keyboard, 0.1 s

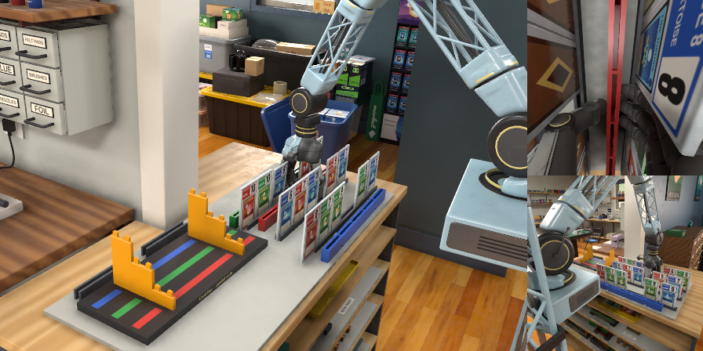R 146 697 1499, -1 100 0, -86 -1 50, 18, tips 0 -25 176, 30 16 178, 0 16 178, -30 18 177. Base. Camera 743, 2 40 92, 100 -5 0

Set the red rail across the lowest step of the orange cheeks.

> x18 thumb 0 11 -4 index 0 -6 -2 middle 0 -6 -2 ring 0 -6 -2
